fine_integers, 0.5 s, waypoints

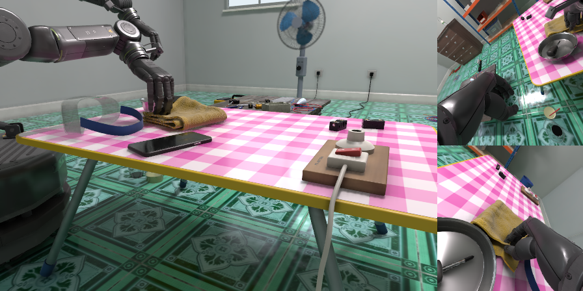R 548 -115 358, 6 -9 -99, 60 -79 11, 0, tips 15 41 124, 22 54 126, 4 53 126, -13 48 121, -28 49 109. L 534 293 492, 0 -1 -100, -87 50 0, 23, tips 15 -28 124, 21 -66 125, 4 -66 125, -13 -66 122, -27 -68 110. Camera 479 -911 492, 25 92 -28, 96 -27 -1
54802,-11489,35756,28786,9699,436,0,1528,4058,12441,2220,5351,12613,405,5294,12583,-1282,4788,12136,-2773,4857,10910,53442,29282,49249,15734,-27174,90,2288,1542,-2801,12443,2068,-6624,12503,404,-6554,12525,-1259,-6596,12168,-2735,-6804,10953

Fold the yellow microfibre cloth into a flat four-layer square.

54724,-11410,36995,29513,9924,217,24,1905,7174,10851,1924,3436,11708,475,4288,12049,-1269,4764,12154,-2758,4933,10902,53445,29277,49267,15734,-27176,93,2312,1547,-2810,12444,2064,-6607,12499,405,-6547,12527,-1288,-6639,12139,-2730,-6822,10955
